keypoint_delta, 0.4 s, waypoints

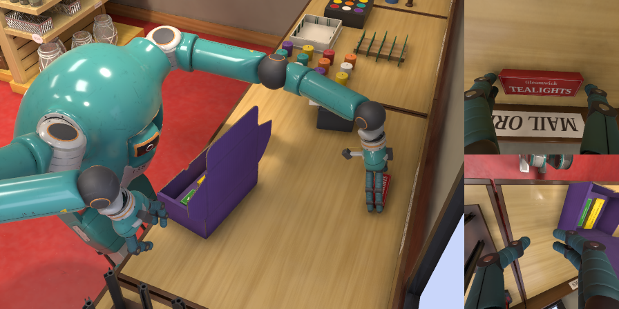R -174 794 608, 25 92 29, 34 -36 87, 36, tips 0 -27 145, 12 26 147, -12 26 146. L 389 912 848, 28 96 -10, 38 -1 93, 126, tips 0 79 143, 12 -78 144, -12 -79 144. Base. Camera 933, 0 68 73, 100 1 0

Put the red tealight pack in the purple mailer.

R500500500498501496501498504t500500500i500500500m500500500 L499501500498500495501500504t500488502i500509502m500512502 B500500500
